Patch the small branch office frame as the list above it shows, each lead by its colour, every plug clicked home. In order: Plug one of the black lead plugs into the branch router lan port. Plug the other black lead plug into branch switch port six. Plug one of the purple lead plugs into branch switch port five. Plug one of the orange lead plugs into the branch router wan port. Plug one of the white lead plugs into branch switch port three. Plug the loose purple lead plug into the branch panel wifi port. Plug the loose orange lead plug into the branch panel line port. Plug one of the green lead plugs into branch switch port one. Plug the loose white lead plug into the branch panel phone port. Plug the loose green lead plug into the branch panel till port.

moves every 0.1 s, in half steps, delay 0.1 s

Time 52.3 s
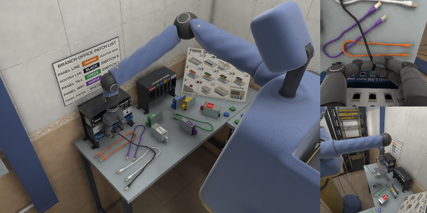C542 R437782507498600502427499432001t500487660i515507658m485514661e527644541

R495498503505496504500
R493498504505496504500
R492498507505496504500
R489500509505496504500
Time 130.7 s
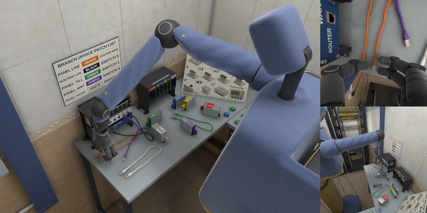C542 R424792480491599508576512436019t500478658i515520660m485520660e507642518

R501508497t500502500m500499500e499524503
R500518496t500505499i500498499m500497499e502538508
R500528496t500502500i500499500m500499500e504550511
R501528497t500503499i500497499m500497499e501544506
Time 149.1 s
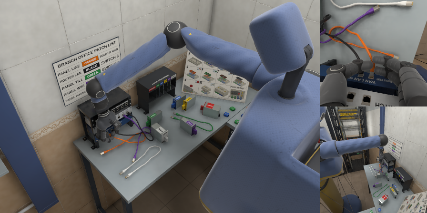C542 R432783501509599505433509426000t500487659i515506661m485512661e516650530

hold
R499496498
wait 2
R498498501
R498498501501498502500
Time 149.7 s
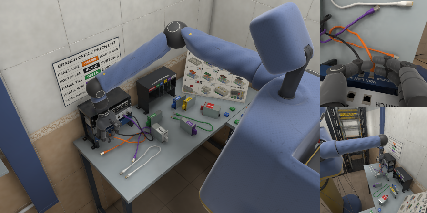C542 R432783501509599505433509426000t500487659i515506661m485513661e516650530

Rt500509495m500492496
R498498501501498502500t500510494i500491494m500491495
Rt500512493i500490494m500490495
Rt500513492i500489493m500489494
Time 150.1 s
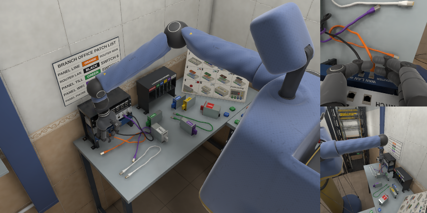C542 R432783502508600505434509425000t500487659i515506661m485513661e516650531

Rt500514491i500488492m500487493
Rt500516490i500487491m500486492
R499498498498500504500
R501498497494500506500
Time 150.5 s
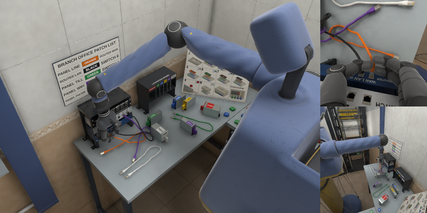C542 R432783502508600505434509425000t500488659i515506661m485512661e517649531

R502496499491502508500
R501496497491502508500e522502527
R501496497494502506500
R498496497498500504500
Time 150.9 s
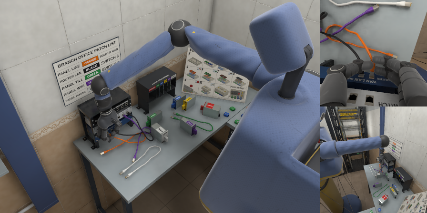C542 R432783502503600500433502426000t500488659i515506661m485513661e521650536

hold
R497496499
R498498501502498499500
Rt500514491i500488492m500487493
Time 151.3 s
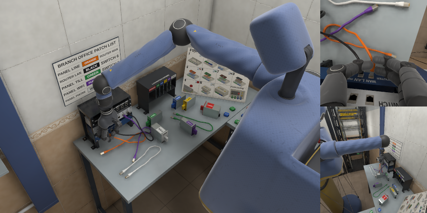C542 R432783501502600499433500425000t500488659i515506661m485512661e522650537

Rt500515489i500486491m500486492
R497498502501500502500
hold
Rt500515490
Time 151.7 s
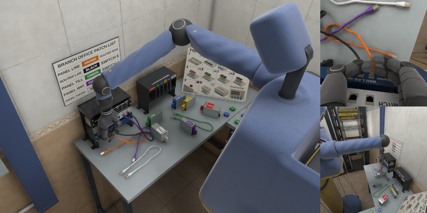C542 R432783502502600499434501425000t500488659i515506661m485512661e522649536

hold
R497498499
R499496498498500501500
R501496497497500502500
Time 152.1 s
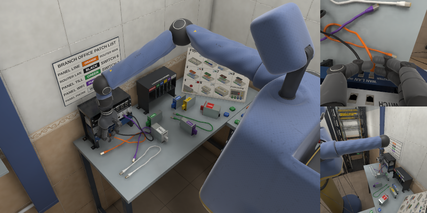C542 R432783502501600500434501425000t500488659i515506661m485512661e522649536

R501496497498500504500
R501496497498500504500
hold
R501496497500500500500t500512492i500489493m500489494
